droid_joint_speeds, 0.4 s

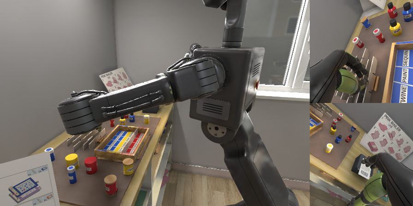R joints 52 84 -40 127 -97 68 -160, 402 -301 1050, -1 -1 -100, 92 40 -1, 96, tips 15 -12 123, 21 106 124, 4 106 125, -13 107 122, -28 104 102. L joints 69 53 -85 98 56 -43 30, 551 200 885, 6 -3 -100, -90 43 -7, 7, tips 15 -35 124, 23 -58 125, 6 -58 125, -10 -40 66, -21 -39 59. Torso joints 442. Base. Camera -159 684 1301, 56 -76 -33, -80 -60 0

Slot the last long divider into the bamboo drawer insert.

[0.00, 0.00, 0.00, 0.00, 0.00, 0.00, 0.00, 0.00, 0.000, 0.000, 0.000, 0.000, 0.000, 0.000, 0.000, 0.000, 0.000, 0.000, 0.000, 0.000, 0.000, 0.000, 0.000, -0.14, -0.37, 0.23, -0.18, -0.88, -0.90, 1.48, 0.92, 0.000, 0.000, 0.000, 0.000, 0.000, 0.000, 0.000, 0.000, 0.000, 0.000, 0.000, 0.000, 0.000, 0.000, 0.000, 0.000, 0.000, 0.000, 0.000]
